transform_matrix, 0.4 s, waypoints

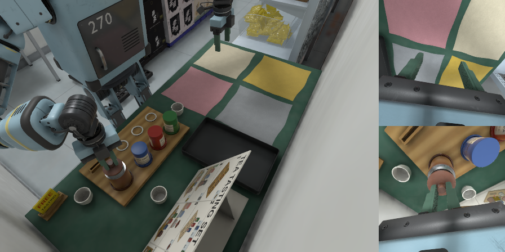R 371 -349 144, 9 -3 -100, 34 94 0, 18. L 366 289 214, 9 1 -100, -8 100 1, 75. Base. Camera 777 -453 729, -40 48 -78, 80 60 -4
right matrix: -0.935 0.345 0.085 0.371 0.344 0.939 -0.027 -0.349 -0.089 0.004 -0.996 0.144; gripper: 0.018
left matrix: -0.992 -0.082 0.092 0.366 -0.081 0.997 0.015 0.289 -0.093 0.007 -0.996 0.214; gripper: 0.075
base: 0.000 0.000 0.000

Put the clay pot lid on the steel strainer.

right matrix: -0.935 0.344 0.086 0.371 0.343 0.939 -0.026 -0.349 -0.090 0.005 -0.996 0.138; gripper: 0.015
left matrix: -0.992 -0.082 0.093 0.367 -0.081 0.997 0.015 0.288 -0.094 0.007 -0.996 0.215
